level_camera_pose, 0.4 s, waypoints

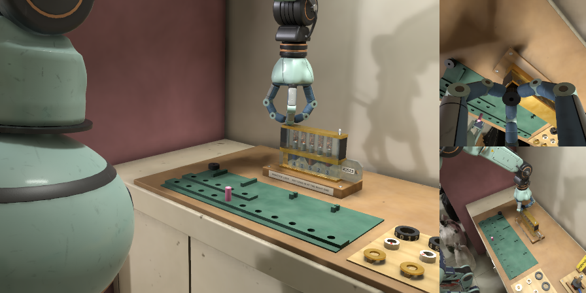R 161 217 1008, 0 100 -1, 81 0 -59, 21, tips 0 -20 131, 16 7 131, -17 7 131. Base. Camera 341, 0 26 97, 100 -1 0
R540554502500600499581500441021t500500500i500500500m500500500 B500500500

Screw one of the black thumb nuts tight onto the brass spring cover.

R540555502500600499509499400006t500506496i494495496m509494494
